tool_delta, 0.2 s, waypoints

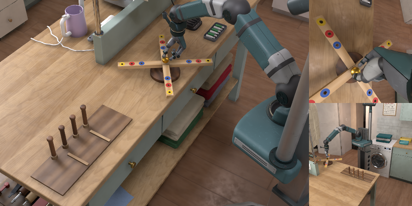R 71 1259 1558, -57 80 -20, 76 60 26, 15, tips 15 25 125, 15 68 125, 6 43 74. Camera 1358, 0 71 71, 100 -1 0

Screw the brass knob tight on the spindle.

R506499501500465454499t500500500i500499500m500500499
